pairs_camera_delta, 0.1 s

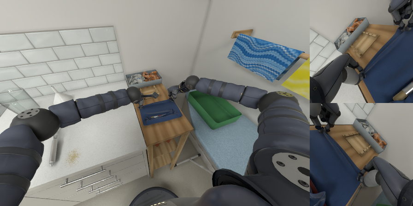R 115 -22 743, -1 70 72, -60 -58 56, 0, tips 15 41 125, 17 53 126, 6 44 66, -10 40 59, -21 40 53. L -87 23 699, 0 70 72, 5 72 -70, 0, tips 16 -40 124, 17 -53 126, 7 -44 65, -10 -41 58, -21 -40 53. Base. Head -20 46. Camera 1442, 0 -70 -72

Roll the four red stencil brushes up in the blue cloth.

R: position x=+1 y=-3 z=-4 rotation rx=+0.1 ry=+0.3 rz=-0.2 thumb thumb_x=+5 thumb_y=+35 thumb_z=-19 index index_x=+8 index_y=-37 index_z=-22 middle middle_x=+0 middle_y=+0 middle_z=-2 ring ring_x=+0 ring_y=+1 ring_z=-1 little little_x=+0 little_y=+1 little_z=-2 | L: position x=+0 y=-3 z=-4 rotation rx=-0.4 ry=+0.1 rz=+0.1 thumb thumb_x=+4 thumb_y=-34 thumb_z=-18 index index_x=+7 index_y=+36 index_z=-22 middle middle_x=+0 middle_y=+0 middle_z=-2 ring ring_x=+0 ring_y=-1 ring_z=-1 little little_x=+0 little_y=-1 little_z=-1 | base forward=+0 left=+0 turn_left=+0.0
